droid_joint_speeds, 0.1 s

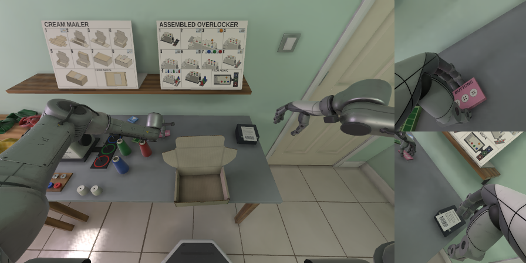R joints 49 100 -58 133 70 -36 32, 547 -361 1053, 6 4 -100, 88 47 7, 60, tips 12 13 134, 25 89 135, 7 89 136, -11 90 131. L joints 73 40 -112 76 37 -41 107, 771 223 776, 0 0 -100, -97 -23 0, 45, tips 14 -21 134, 25 -82 136, 7 -82 135, -11 -81 132. Torso joints 750. Base. Head 0 46. Camera 136 -1 1450, 69 0 -72, 0 -100 0

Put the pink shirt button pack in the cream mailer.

[0.00, 0.01, 0.00, 0.00, 0.00, 0.01, 0.00, 0.42, 0.000, 0.000, 0.000, 0.000, 0.000, 0.000, 0.000, 0.000, 0.000, 0.000, 0.000, 0.000, 0.02, 0.02, 0.01, 0.06, 0.00, -0.04, 0.01, 0.71, 0.000, -0.008, -0.009, 0.000, 0.000, 0.000, 0.000, 0.000, 0.000, 0.000, 0.000, 0.000, 0.001, 0.000, 0.000, 0.00, 0.00, 0.00]
